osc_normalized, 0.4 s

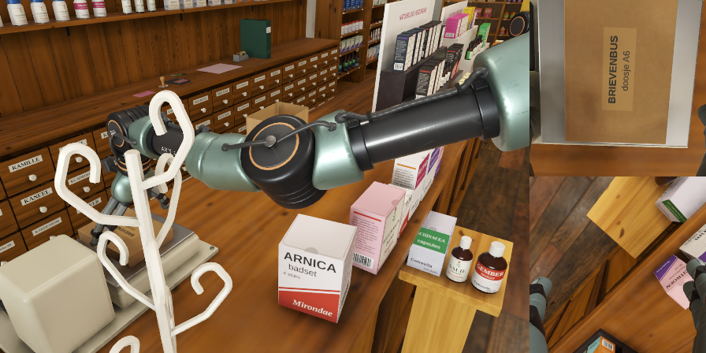R 657 -236 223, 0 0 -100, 0 100 0, 126, tips 0 -75 146, 12 74 147, -12 74 147. L 451 777 123, 19 18 -97, 70 -71 0, 126, tips 0 86 139, 12 -84 141, -12 -84 141. Camera -249 625 584, 87 -16 -47, -19 -98 -1

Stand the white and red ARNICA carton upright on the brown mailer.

[0.000, 0.000, 0.000, 0.000, 0.000, 0.000, -1.00, 0.000, 0.000, 0.000, 0.000, 0.000, 0.000, 0.000, 0.000, 0.000, -0.049, -0.221, 0.132, 0.060, 0.073, -0.202, -1.00, 0.000, 0.000, 0.000, 0.000, 0.000, 0.000, 0.000, -0.006, -0.004]
